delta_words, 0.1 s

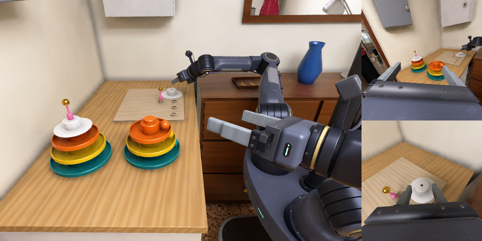R -20 419 1107, -58 56 59, 71 0 70, 52. L 91 199 327, -74 7 67, 66 28 70, 110. Base. Camera 526, -1 52 86, 100 1 0

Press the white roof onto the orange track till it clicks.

R left 14 down 29 away 12 tipaway 0 open 20 L right 0 B500500500
